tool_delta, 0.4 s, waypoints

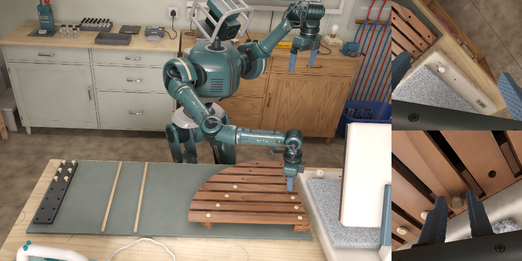R 413 881 987, 13 99 -6, 38 0 92, 25. L 443 501 1263, 0 100 0, 81 0 59, 110. Base. Camera 952, 3 55 84, 100 -5 0

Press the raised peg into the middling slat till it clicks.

R498499486500500500500 L500500500 B500500500
